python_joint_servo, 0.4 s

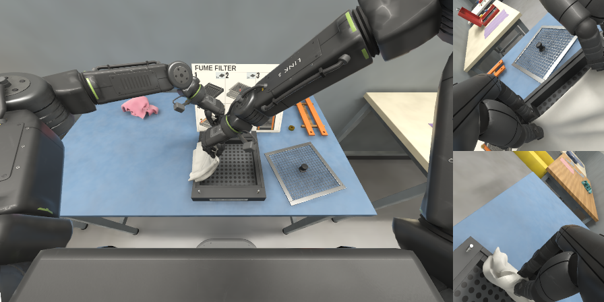R joints 133 8 -143 117 17 12 93, 389 40 180, 0 1 -100, 0 100 1, 0, tips 11 29 105, 16 41 105, 3 42 106, -11 39 103, -23 40 92. L joints 96 33 -102 90 121 -52 -46, 520 40 180, 0 0 -100, 0 100 0, 0, tips 14 -33 105, 17 -45 106, 4 -39 106, -11 -38 102, -23 -39 92. Torso joints 770. Base. Head 0 55. Camera 127 1 579, 57 0 -82, 0 -100 0
right.servo_j([2.319, 0.148, -2.490, 2.044, 0.294, 0.208, 1.615])
right.gripper.move(0.000)
right.move_thumb(0.011, 0.029, 0.105)
right.move_index(0.016, 0.041, 0.105)
right.move_middle(0.003, 0.042, 0.106)
right.move_ring(-0.011, 0.039, 0.103)
right.move_little(-0.023, 0.040, 0.092)
left.servo_j([1.674, 0.584, -1.787, 1.563, 2.107, -0.914, -0.798])
left.gripper.move(0.000)
left.move_thumb(0.014, -0.033, 0.105)
left.move_index(0.017, -0.045, 0.106)
left.move_middle(0.004, -0.039, 0.106)
left.move_ring(-0.011, -0.038, 0.102)
left.move_little(-0.023, -0.039, 0.092)
torso.move(0.770)
base.move(0.000, 0.000, 0.000)
head.move(0.001, 0.960)

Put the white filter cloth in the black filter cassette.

right.servo_j([2.178, 0.366, -2.585, 2.111, -0.033, 0.155, 1.655])
right.move_thumb(0.014, 0.051, 0.097)
right.move_index(0.016, 0.030, 0.100)
right.move_middle(0.004, 0.036, 0.102)
right.move_little(-0.023, 0.039, 0.092)
left.servo_j([1.602, 0.375, -1.857, 1.452, 2.059, -0.763, -0.732])
left.move_thumb(0.015, -0.052, 0.097)
left.move_index(0.016, -0.034, 0.102)
left.move_middle(0.004, -0.033, 0.102)
